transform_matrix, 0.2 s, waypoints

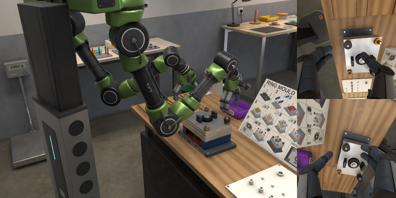R 518 -366 1033, 0 0 -100, -100 -8 0, 69, tips 0 -43 146, 12 43 147, -12 43 147. L 444 -167 1029, 1 0 -100, 91 -42 1, 70, tips 0 44 146, 12 -43 147, -12 -43 147. Base. Camera -516 -1028 1611, 59 70 -41, 75 -66 -5
right matrix: 0.081 -0.997 0.001 0.518 -0.997 -0.081 0.002 -0.366 -0.002 -0.002 -1.000 1.033; gripper: 0.069; thumb: 0.000 -0.043 0.146; index: 0.012 0.043 0.147; middle: -0.012 0.043 0.147
left matrix: 0.424 0.905 0.006 0.444 0.905 -0.424 -0.002 -0.167 0.001 0.006 -1.000 1.029; gripper: 0.070; thumb: 0.000 0.044 0.146; index: 0.012 -0.043 0.147; middle: -0.012 -0.043 0.147
base: 0.000 0.000 0.000

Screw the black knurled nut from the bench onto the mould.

right matrix: 0.081 -0.997 -0.002 0.512 -0.997 -0.081 0.002 -0.391 -0.002 0.002 -1.000 1.072; gripper: 0.070; index: 0.012 0.044 0.147; middle: -0.012 0.044 0.147
left matrix: 0.424 0.906 0.004 0.431 0.906 -0.424 0.000 -0.165 0.002 0.003 -1.000 1.071; thumb: 0.000 0.045 0.146; index: 0.012 -0.044 0.147; middle: -0.012 -0.044 0.147
